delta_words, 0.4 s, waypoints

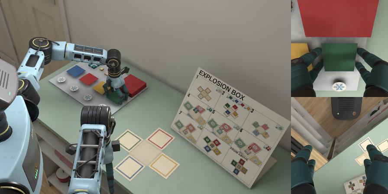R -122 827 569, 0 100 0, -15 0 99, 112, tips 19 -66 131, 19 66 131, -19 66 131, -19 -66 131. L -139 1095 1181, 0 100 0, 75 0 -66, 74, tips 19 45 131, 19 -46 131, -19 -46 131, -19 46 131. Base. Camera 1121, 0 68 73, 100 0 0

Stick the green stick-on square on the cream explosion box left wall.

R right 0 L up 12 close 20t500495500i500506500m500506500r500494500
